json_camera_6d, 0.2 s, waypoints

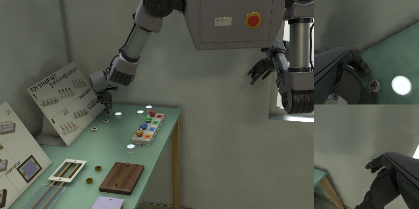R 427 -119 1567, -53 73 43, 20 -38 90, 96, tips 15 -12 123, 26 105 124, 5 106 125, -16 106 122, -40 102 103. L -254 22 1809, 5 92 39, -1 39 -92, 44, tips 15 -18 124, 23 -76 126, 5 -76 125, -11 -40 66, -27 -37 60. Base. Camera 759, -4 -92 -39
{"right": {"position": [0.427, -0.119, 1.567], "rotation": [-0.823, -0.565, -0.061, 0.197, -0.383, 0.902], "gripper": 0.096, "thumb": [0.015, -0.012, 0.123], "index": [0.026, 0.105, 0.124], "middle": [0.005, 0.106, 0.125], "ring": [-0.016, 0.106, 0.122], "little": [-0.040, 0.102, 0.103]}, "left": {"position": [-0.254, 0.022, 1.809], "rotation": [0.999, -0.040, -0.023, -0.005, 0.392, -0.920], "gripper": 0.044, "thumb": [0.015, -0.018, 0.124], "index": [0.023, -0.076, 0.126], "middle": [0.005, -0.076, 0.125], "ring": [-0.011, -0.040, 0.066], "little": [-0.027, -0.037, 0.060]}, "base": [0.000, 0.000, 0.000]}

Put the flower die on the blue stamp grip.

{"right": {"position": [0.427, -0.119, 1.567], "rotation": [-0.823, -0.565, -0.061, 0.197, -0.384, 0.902], "gripper": 0.096, "thumb": [0.015, -0.012, 0.123], "index": [0.026, 0.105, 0.124], "middle": [0.005, 0.106, 0.125], "ring": [-0.016, 0.106, 0.122], "little": [-0.040, 0.102, 0.103]}, "left": {"position": [-0.254, 0.028, 1.812], "rotation": [0.999, -0.039, -0.023, -0.005, 0.392, -0.920], "gripper": 0.041, "thumb": [0.015, -0.018, 0.124], "index": [0.023, -0.073, 0.125], "middle": [0.005, -0.074, 0.125], "ring": [-0.012, -0.040, 0.066], "little": [-0.027, -0.037, 0.060]}, "base": [0.000, 0.000, 0.000]}
